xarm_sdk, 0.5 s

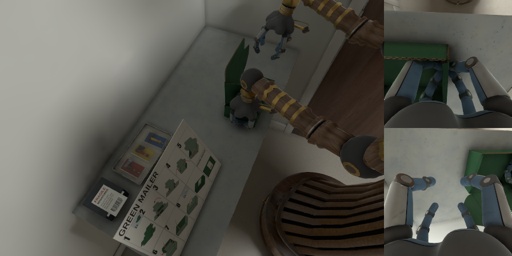R 697 -236 147, 7 24 -97, 45 86 24, 88, tips 0 -54 179, 54 0 179, 0 54 179, -54 0 179. L 570 84 18, 0 0 -100, -91 42 0, 11, tips 0 10 173, 19 -5 168, 5 -20 168, -9 0 172. Base. Camera 274 614 972, 40 -31 -86, -70 -71 -7
right.set_servo_cartesian([696.6, -235.9, 146.6, 166.0, -2.5, 153.0])
right.set_gripper_position(383)
right.move_thumb(0.0, -53.9, 178.7)
right.move_index(53.6, 0.0, 178.9)
right.move_middle(0.2, 53.7, 178.7)
right.move_ring(-53.7, 0.3, 179.0)
left.set_servo_cartesian([569.7, 84.2, 17.7, -179.9, 0.2, -115.0])
left.set_gripper_position(47)
left.move_thumb(0.0, 10.1, 173.0)
left.move_index(19.3, -4.5, 168.0)
left.move_middle(4.9, -20.2, 167.7)
left.move_ring(-8.6, 0.1, 172.0)
base.move(0.0, 0.0, 0.0)

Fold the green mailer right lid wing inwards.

right.set_servo_cartesian([737.3, -226.4, 141.7, 165.5, -2.8, 152.9])
right.set_gripper_position(382)
right.move_thumb(0.0, -54.6, 178.1)
right.move_index(53.8, 0.1, 178.8)
right.move_middle(0.5, 54.0, 178.9)
right.move_ring(-54.4, -0.1, 178.6)
left.set_servo_cartesian([570.3, 84.7, 7.2, -180.1, 0.3, -114.9])
left.set_gripper_position(0)
left.move_thumb(0.0, -4.1, 163.1)
left.move_index(11.2, 0.2, 164.0)
left.move_middle(-0.3, -14.6, 164.7)
left.move_ring(14.8, -0.3, 154.8)
base.move(0.1, -0.1, 0.0)
